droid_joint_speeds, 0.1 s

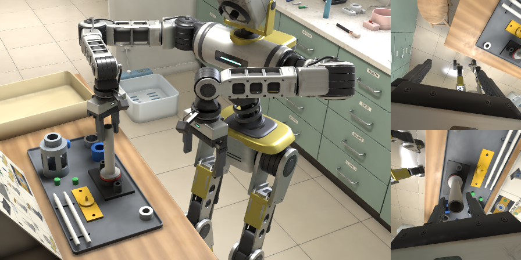R joints 90 47 -85 107 -89 94 -34, 431 -191 1029, 1 0 -100, 100 5 1, 47. L joints 124 38 -114 95 -64 86 -141, 456 177 1127, 0 0 -100, -21 -98 0, 110. Torso joints 462. Camera 1332 833 1909, -66 -52 -54, -64 77 4

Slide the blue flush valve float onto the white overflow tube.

[0.15, 0.00, 0.13, -0.10, 0.22, 0.19, -0.11, 0.57, -0.01, -0.01, 0.00, -0.01, 0.00, 0.00, 0.00, 0.00, 0.000]
